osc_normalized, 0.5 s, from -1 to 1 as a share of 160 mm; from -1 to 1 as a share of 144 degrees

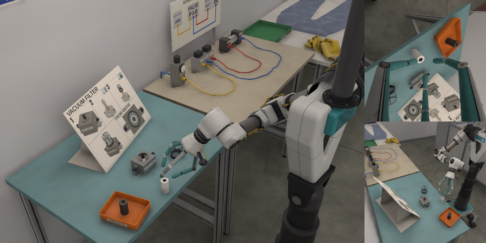R 459 187 99, 45 40 -80, 60 52 60, 50, tips 0 -31 199, 27 15 200, -27 16 200. Camera -332 881 1079, 58 -57 -58, -72 -70 -3

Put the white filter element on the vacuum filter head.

[0.025, 0.022, -0.269, 0.000, 0.000, 0.000, 0.45, 0.000, 0.002, 0.002, -0.011, -0.002, 0.000, 0.007, -0.006, 0.000]
